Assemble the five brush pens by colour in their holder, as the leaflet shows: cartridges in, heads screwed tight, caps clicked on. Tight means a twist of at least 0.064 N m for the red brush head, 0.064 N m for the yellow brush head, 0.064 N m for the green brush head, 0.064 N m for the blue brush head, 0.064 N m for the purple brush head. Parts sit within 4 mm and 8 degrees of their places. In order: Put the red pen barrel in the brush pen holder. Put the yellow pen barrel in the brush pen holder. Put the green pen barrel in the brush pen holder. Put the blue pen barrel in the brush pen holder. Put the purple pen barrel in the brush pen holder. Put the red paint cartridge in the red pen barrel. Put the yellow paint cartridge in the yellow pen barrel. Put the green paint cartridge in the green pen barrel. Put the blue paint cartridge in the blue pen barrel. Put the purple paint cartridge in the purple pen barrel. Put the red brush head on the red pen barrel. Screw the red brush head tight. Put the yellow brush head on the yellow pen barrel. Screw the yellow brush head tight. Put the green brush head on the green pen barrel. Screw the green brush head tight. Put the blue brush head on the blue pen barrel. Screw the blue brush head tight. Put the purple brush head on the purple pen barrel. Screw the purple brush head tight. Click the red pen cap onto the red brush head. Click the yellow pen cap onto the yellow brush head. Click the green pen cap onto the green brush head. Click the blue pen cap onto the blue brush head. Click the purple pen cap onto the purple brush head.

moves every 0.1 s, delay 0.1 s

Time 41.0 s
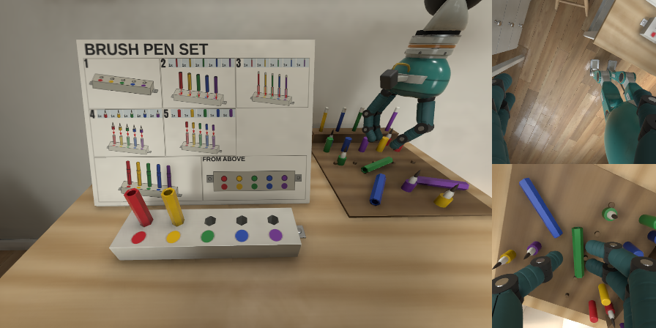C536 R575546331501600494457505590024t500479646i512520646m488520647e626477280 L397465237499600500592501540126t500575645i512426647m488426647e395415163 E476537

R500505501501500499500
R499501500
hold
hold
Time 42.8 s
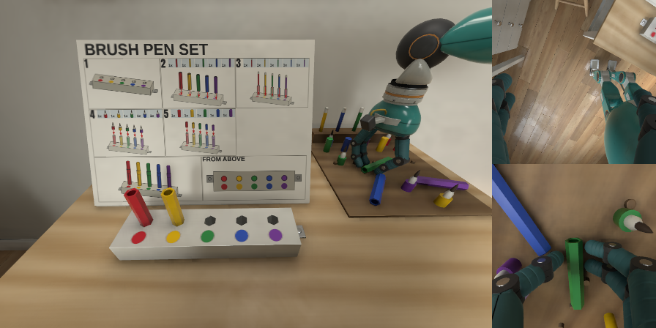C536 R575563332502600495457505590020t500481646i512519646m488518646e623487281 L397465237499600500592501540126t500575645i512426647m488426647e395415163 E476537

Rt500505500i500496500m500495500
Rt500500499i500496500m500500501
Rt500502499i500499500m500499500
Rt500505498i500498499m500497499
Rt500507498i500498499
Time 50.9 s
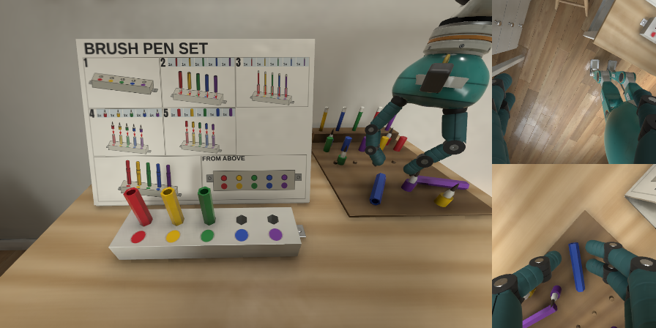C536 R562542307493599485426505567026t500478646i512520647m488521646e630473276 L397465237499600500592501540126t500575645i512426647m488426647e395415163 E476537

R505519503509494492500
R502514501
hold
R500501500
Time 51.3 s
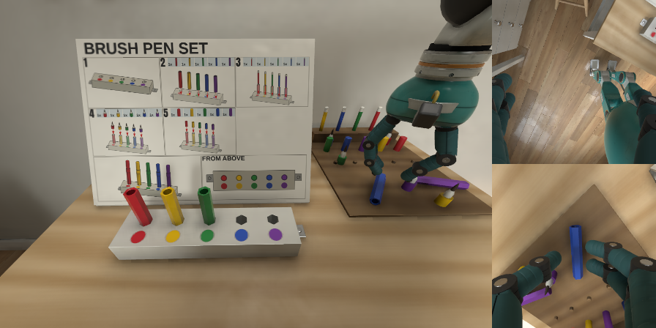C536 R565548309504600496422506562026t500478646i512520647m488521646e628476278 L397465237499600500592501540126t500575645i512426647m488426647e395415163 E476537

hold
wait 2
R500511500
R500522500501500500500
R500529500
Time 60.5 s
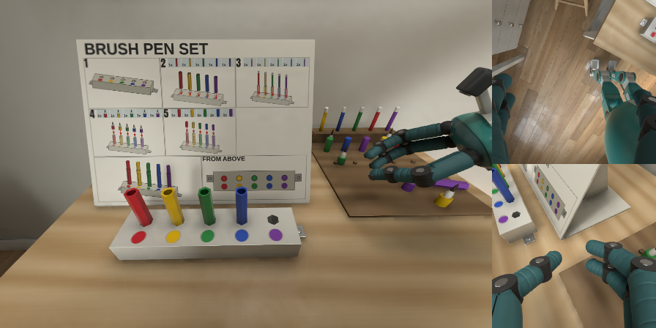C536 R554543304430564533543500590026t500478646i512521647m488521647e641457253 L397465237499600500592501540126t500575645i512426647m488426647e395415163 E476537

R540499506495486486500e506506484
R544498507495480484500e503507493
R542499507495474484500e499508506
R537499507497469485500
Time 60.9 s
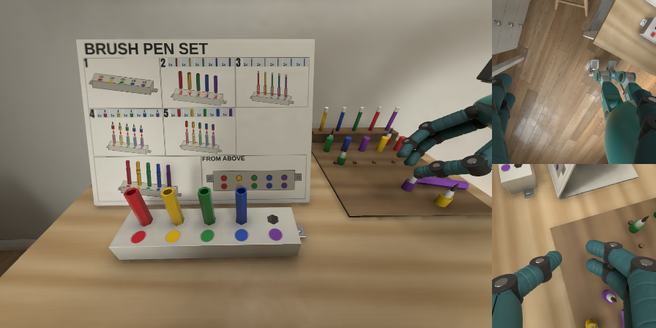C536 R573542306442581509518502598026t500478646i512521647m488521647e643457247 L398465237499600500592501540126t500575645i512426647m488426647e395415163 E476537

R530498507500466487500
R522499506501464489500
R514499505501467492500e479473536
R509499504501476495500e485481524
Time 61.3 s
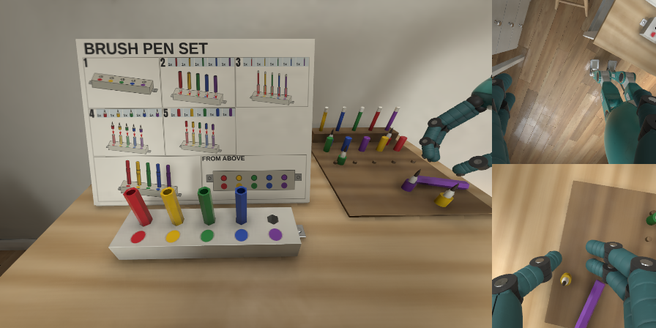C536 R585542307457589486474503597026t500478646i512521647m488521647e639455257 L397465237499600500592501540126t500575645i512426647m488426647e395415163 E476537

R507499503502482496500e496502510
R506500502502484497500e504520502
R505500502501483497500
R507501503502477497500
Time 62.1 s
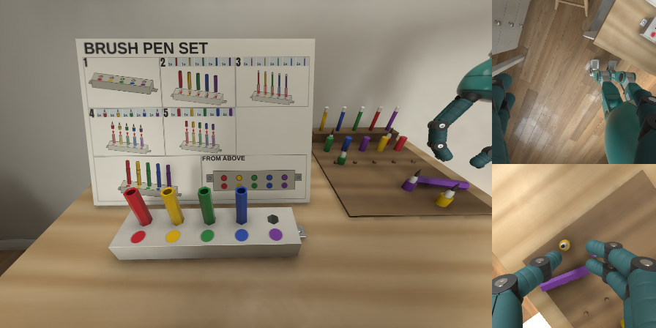C536 R593542310488595471412503548026t500478646i512521647m488521647e636462266 L397465237499600500592501540126t500575645i512426647m488426647e395415163 E476537

R512500504506464497500
R511500504506463498500
R511500503506463499500
R512500503507463500500
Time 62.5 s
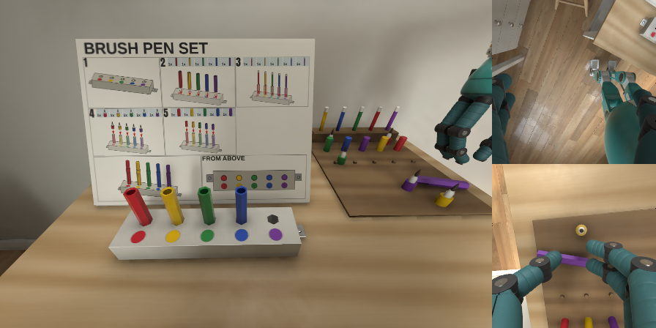C536 R598542312505597478400504495026t500478646i512521647m488521647e635462267 L397465237499600500592501540126t500575645i512426647m488426647e395415163 E476537

R512499503507463501500
R512499503506464502500
R511500504505464503500e478441504
R511500504505464504500e472444505
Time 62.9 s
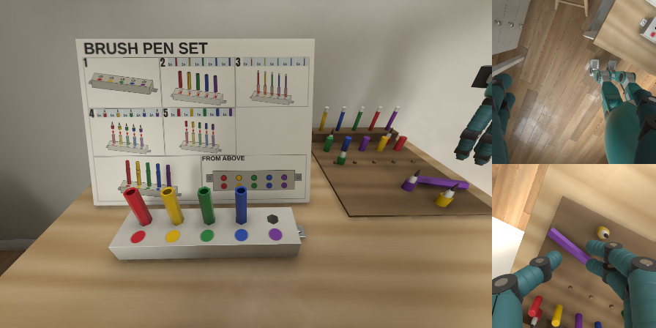C536 R604542314511599492417505445026t500478646i512521647m488521647e634449265 L398465237499600500592501540126t500575645i512426647m488426647e395415163 E476537

R512499504505464504500e480461501 Le498503499
R514501504504463505500e490477496
R513504504503463506500
R511508505503472504500
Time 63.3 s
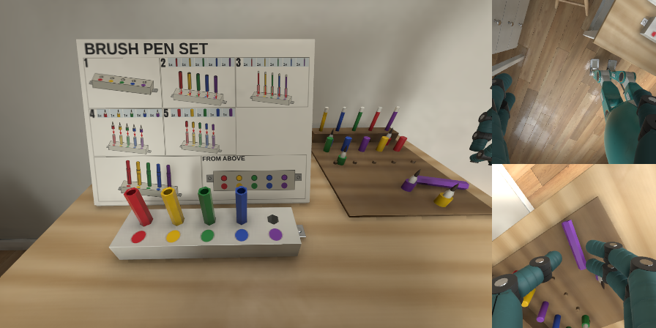C536 R609543315505600502457505410026t500478646i512521647m488521647e626431266 L397465237499600500592501540126t500575645i512426647m488426647e395416163 E476537

R506520501501484502500
R503518500500493501500
hold
hold
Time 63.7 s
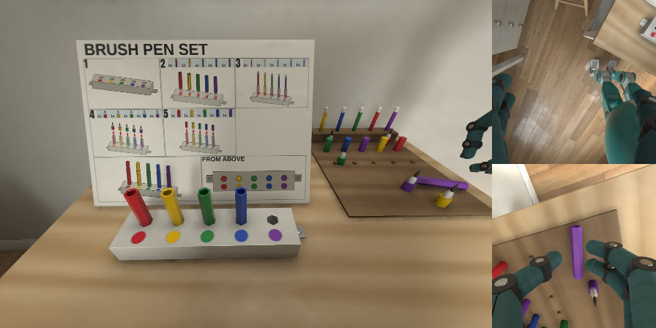C536 R611549316501600505477505403026t500478646i512521647m488521647e629436265 L398465237499600500592501540126t500575645i512426647m488426647e395416163 E476537

hold
R500511499
R500523499499500500500
R500529500
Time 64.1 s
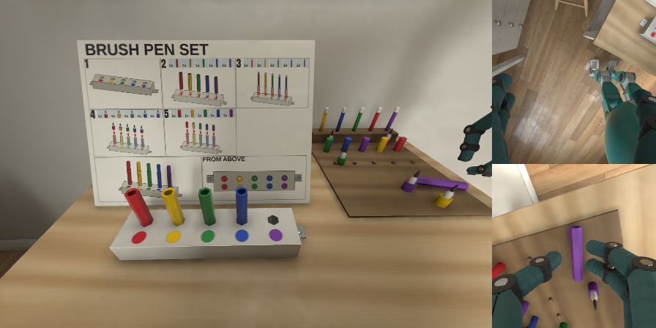C536 R611552316501600505477505403026t500478646i512521647m488521647e630438265 L397465237499600500592501540126t500575645i512426647m488426647e395416163 E476537

R501528500
R500522500
R499514500
R500507501
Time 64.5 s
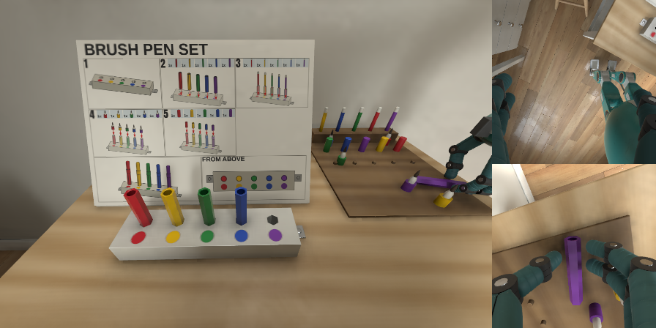C536 R611562316501600504477504403026t500478646i512521647m488521647e635453264 L397465237499600500592501540126t500575645i512426647m488426647e395416163 E476537

hold
hold
Rt500505500i500496500m500495500
R501502500t500506500i500495500m500494500
Rt500506500i500495500
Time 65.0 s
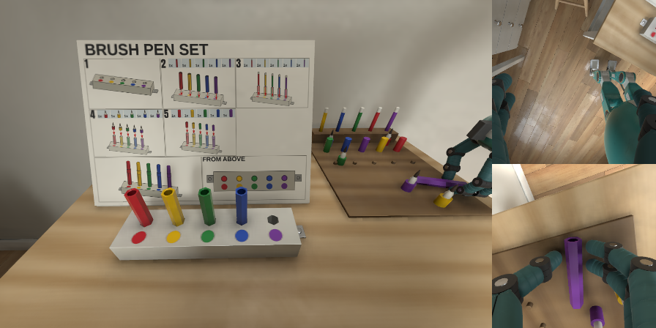C536 R611563316501600504477504403024t500479646i512520647m488520647e636456264 L397465237499600500592501540126t500575645i512426647m488426647e395416163 E476537

R500502500t500506500i500495500m500494500
R500502500t500501500i500495500m500494500
Rt500502499i500499499m500498499
Rt500506497i500497498m500497498
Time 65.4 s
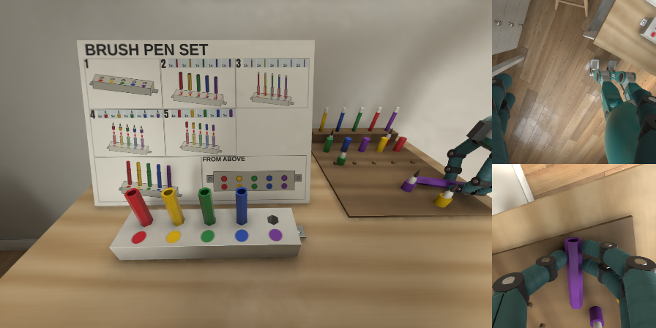C536 R611563316501600504477504403015t500484646i512516647m488515647e636456264 L397465237499600500592501540126t500575645i512426647m488426647e395416163 E476537

Rt500507497
Rm500496499
Ri500496499
hold
R500500500
R500494500
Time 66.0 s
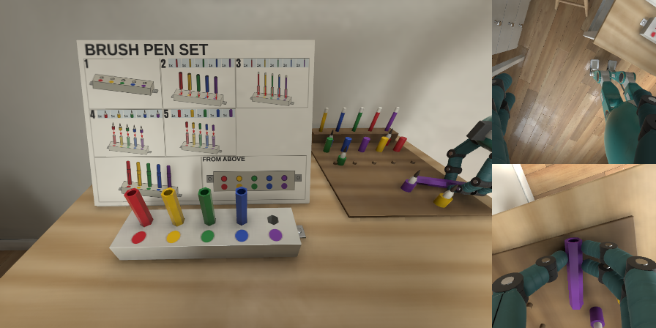C536 R611563316501600504477504403014t500485645i512516646m488516646e636456264 L397465237499600500592501540126t500575645i512426647m488426647e395416163 E476537

R499485500500501499500
R495471499499507498500
R489463497498514497500
R483470495497524495500
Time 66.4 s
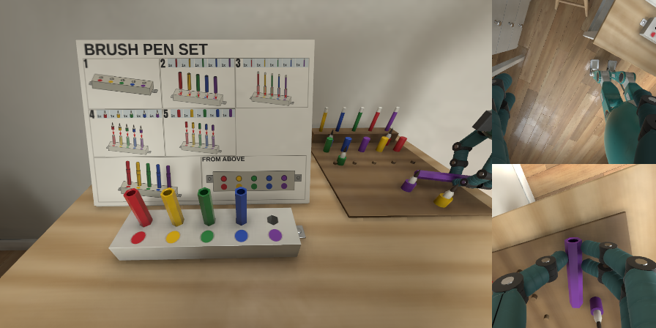C536 R611559316502600504476504403014t500485645i512516646m488515647e634448264 L398465237499600500592501540126t500575645i512426647m488426647e395416163 E476537

R477482495496532494500e503513503
R476490495494535493500
R476492495493536493500
R476493495493537494500
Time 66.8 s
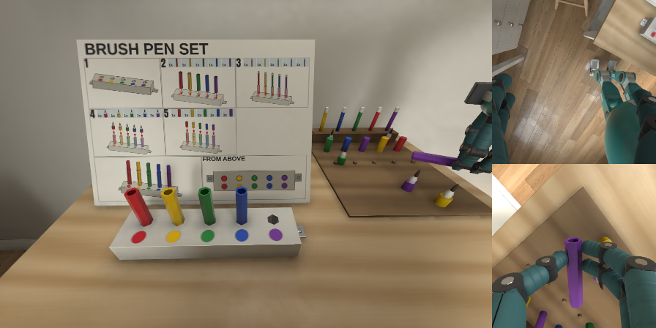C536 R602547314511599495436503423014t500485645i512515646m488515647e634450266 L398465237499600500592501540126t500575645i512426647m488426647e395416163 E476537

R476494494492537495500
R476494494491536496500
R476494495491536498500
R476494494491536499500
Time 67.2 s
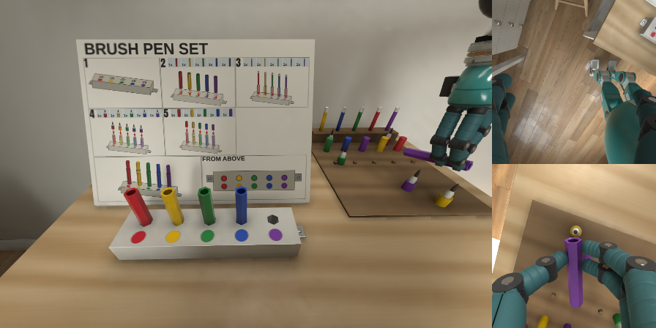C536 R592544311512597477406503466014t500485645i512515646m488515647e633467271 L397465237499600500592501540126t500575645i512426647m488426647e395416163 E476537

R476494494490536500500
R475494494488535501500
R473495493486535503500
R471495493485533506500
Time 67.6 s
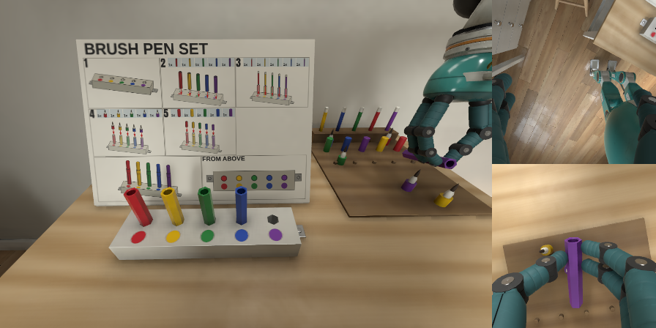C536 R580541308495592461402503518014t500485645i512515646m488515647e630474275 L397465237499600500592501540126t500575645i512426647m488426647e395416163 E476537

R469496492484532508500
R467497491484531511500
R465497490483530515500
R462498489483528518500
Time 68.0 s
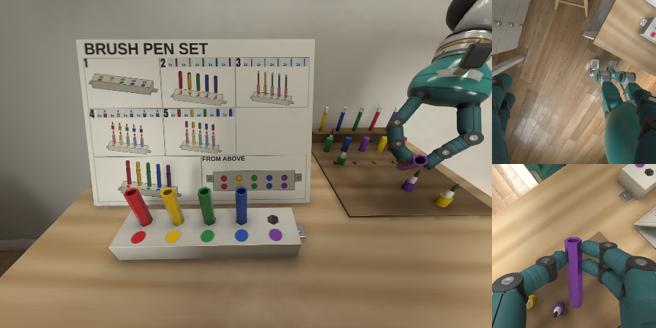C536 R568539305468581451418503557014t500485645i512515646m488515647e630479274 L397465237499600500592501540126t500575645i512426647m488426647e395416163 E476537

R461499489485526520500
R459499487487526523500e509525474
R457498486488526524500e508531469
R450497484490524525500e503541465
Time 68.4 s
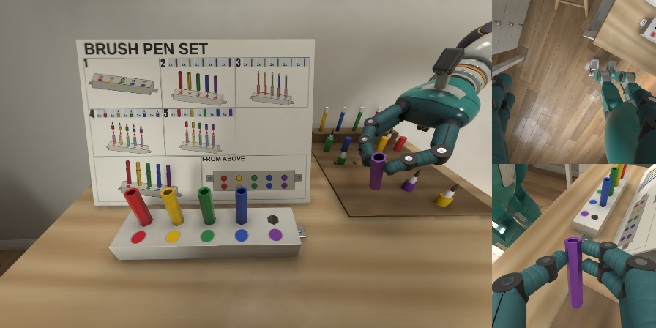C536 R548538300425551458451501587014t500485645i512515646m488515647e633489266 L397465237499600500592501540126t500575645i512426647m488426647e395416163 E476537

R445495483493523526500e495550463
R442493483495520524500e487553465
R445495483497516521500e479553469
R460504488499511515500e478542476
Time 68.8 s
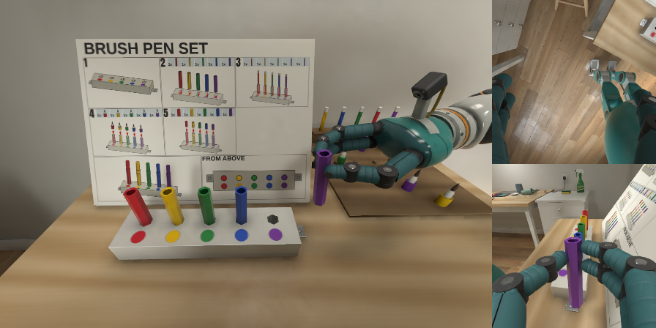C536 R525534294403515483483501598014t500485645i512515646m488515647e631508251 L398465237499600500592501540126t500575645i512426647m488426647e394416163 E476537

R478514493500506508500
R491512497
R497505498
hold
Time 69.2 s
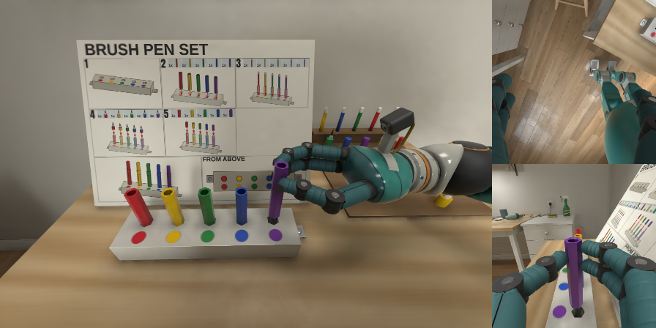C536 R513537291400500493493501600014t500485645i512515646m488515647e624522244 L398465237499600500592501540126t500575645i512426647m488426647e395416163 E476537

hold
R500502500501498499500
R501504502501496499500
R501506502501496499500
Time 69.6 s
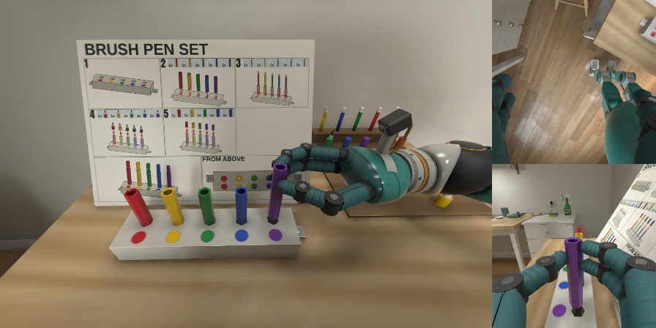C536 R513538291400501491491500600014t500485645i512515646m488515647e624521245 L397465237499600500592501540126t500575645i512426647m488426647e395416163 E476537

R500507501
R500509500
R500510499
R500513500
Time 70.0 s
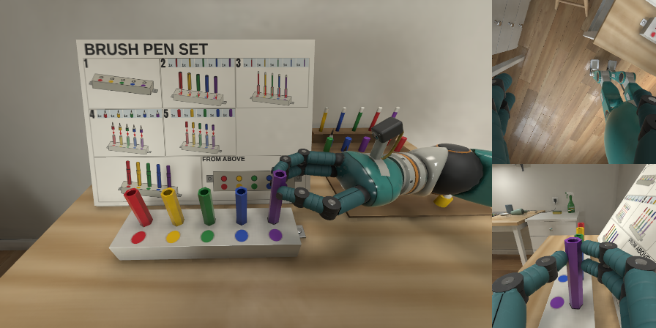C536 R513541291401502489489499599014t500485645i512515646m488515647e623522246 L397465237499600500592501540126t500575645i512426647m488426647e395416163 E476537

R500515500
R500514500
R500511500
R500507500
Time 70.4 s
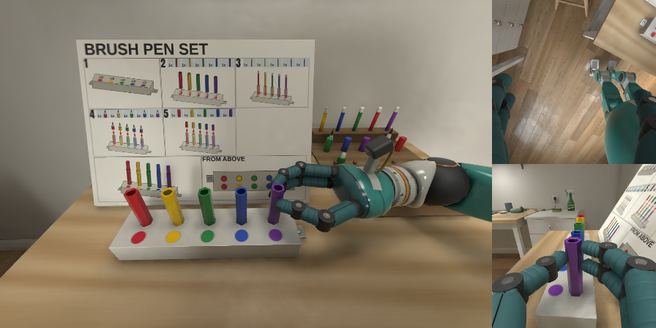C536 R513547291401502489489499599014t500485645i512515646m488515647e620525245 L397465237499600500592501540126t500575645i512426647m488426647e395416163 E476537

hold
Rt500505499m500495498
hold
Rt500503499i500498500m500496499
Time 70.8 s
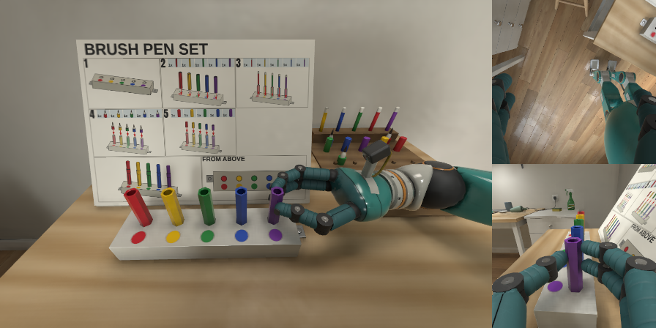C536 R513548291401502489489499599014t500485645i512515646m488515647e619526245 L397465237499600500592501540126t500575645i512426647m488426647e395416163 E476537

Rt500501499i500499500m500499500
Rt500499500i500501500m500501500
Rt500498500i500502500m500502500
Ri500502500m500502500
hold
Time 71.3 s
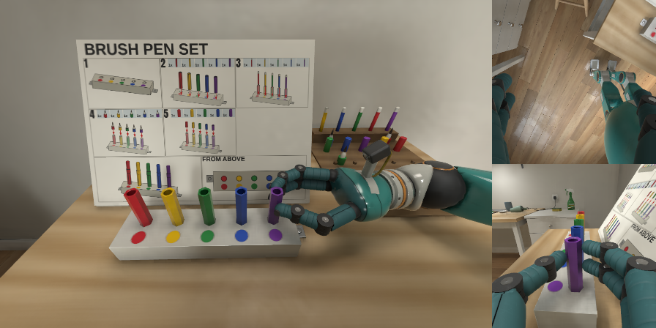C536 R513548291401502489489499599017t500483646i512517647m488517647e620526245 L397465237499600500592501540126t500575645i512426647m488426647e395416163 E476537

Rt500499500m500501500
Rt500499500
R502499500t500499500
R512497502
R524493504
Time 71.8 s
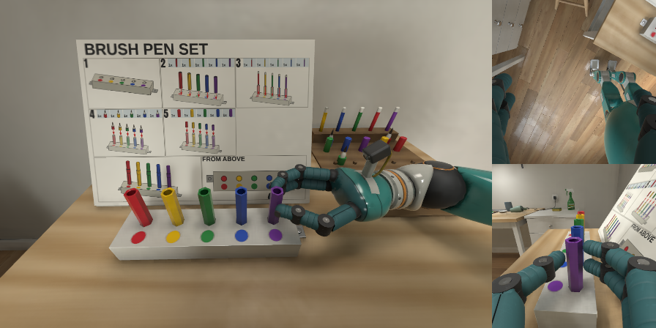C536 R513548291401502489489499599019t500482646i512518647m488518647e620526245 L397465237499600500592501540126t500575645i512426647m488426647e395416163 E476537

R534482508501499498500
R540473513501498494500e529464507
R545476525502498486500e530451520
R548486535503497479500e524445529
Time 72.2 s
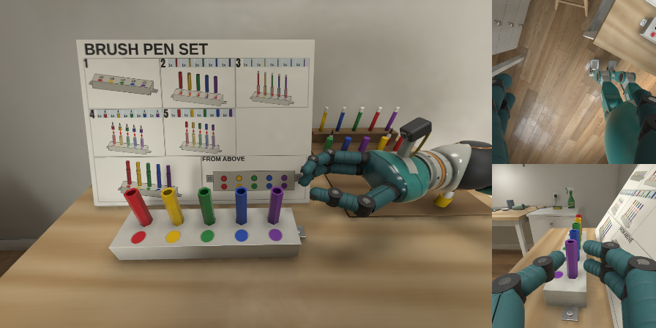C536 R527541295401506488488499599020t500481646i512518647m488518647e628516245 L398465237499600500592501540126t500575645i512426647m488426647e395416163 E476537

R548489543504496475500e517441534
R546490546504497473500e509441536
R544489548505498471500
R542489548505498470500
